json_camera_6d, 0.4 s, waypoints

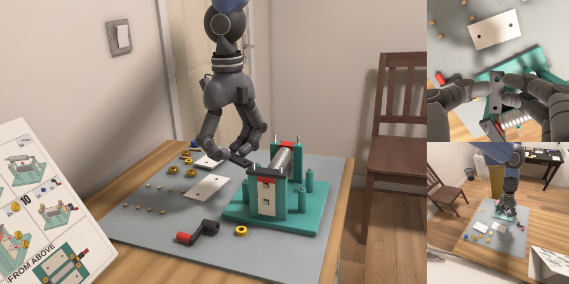R 41 28 725, 8 92 38, 81 -28 51, 14, tips 0 -21 159, 15 16 160, -15 16 160. Camera 429, -8 -92 -38
{"arm": {"position": [0.041, 0.028, 0.725], "rotation": [-0.579, -0.271, 0.769, 0.812, -0.280, 0.513], "gripper": 0.014, "thumb": [0.000, -0.021, 0.159], "index": [0.015, 0.016, 0.160], "middle": [-0.015, 0.016, 0.160]}}

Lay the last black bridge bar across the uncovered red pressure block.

{"arm": {"position": [0.114, -0.025, 0.750], "rotation": [-0.813, -0.158, 0.560, 0.576, -0.355, 0.736], "gripper": 0.000, "thumb": [0.000, -0.014, 0.155], "index": [0.015, 0.010, 0.157], "middle": [-0.015, 0.010, 0.157]}}
